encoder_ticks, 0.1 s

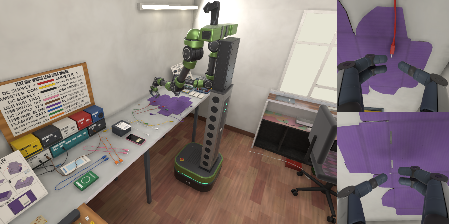R joints -20 -5 103 -40 -107 -82, 415 -171 871, 0 0 -100, -5 100 0, 20, tips 0 -19 129, 12 18 130, -12 18 130. L joints -23 23 65 -12 -51 -154, 622 -5 850, -4 -7 -100, 100 -6 -4, 20, tips 0 19 130, 12 -19 131, -12 -18 130. Torso joints 717. Base. Camera -524 1483 1757, 47 -73 -50, -83 -55 2
1818,1993,3222,1590,826,1114,20,0,-19,129,12,18,130,-12,18,130,1783,2308,2786,1916,1467,295,20,0,19,130,12,-19,131,-12,-18,130,717,0,0,2048

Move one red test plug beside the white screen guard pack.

1818,1994,3222,1590,825,1114,20,0,-20,129,12,18,130,-12,18,130,1793,2304,2771,1934,1490,265,20,0,19,130,12,-19,130,-12,-19,130,717,0,0,2048
